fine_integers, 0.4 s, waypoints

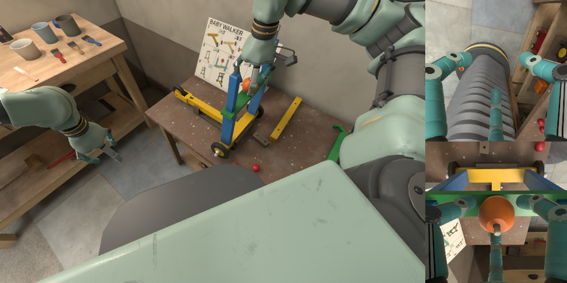R 441 -296 298, 0 0 -100, 0 100 0, 62, tips 0 -39 146, 34 19 146, -34 19 146. L 452 217 148, 0 0 -100, 94 -33 0, 70, tips 0 43 147, 37 -21 146, -36 -21 147. Base. Camera 89 -26 648, 48 -19 -86, -37 -93 0
44090,-29637,29776,-36,-31396,-50,6225,0,-3899,14600,3407,1949,14619,-3404,1930,14616,45202,21740,14830,25621,18093,-24,6963,0,4340,14700,3729,-2140,14639,-3646,-2096,14664,0,0,0

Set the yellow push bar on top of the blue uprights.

43073,-29950,35416,-660,-31476,-4,6271,0,-3918,14601,3363,1933,14615,-3360,1914,14611,45197,21745,14835,25619,18093,-25,7022,0,4368,14700,3736,-2134,14634,-3672,-2111,14669,10,8,4
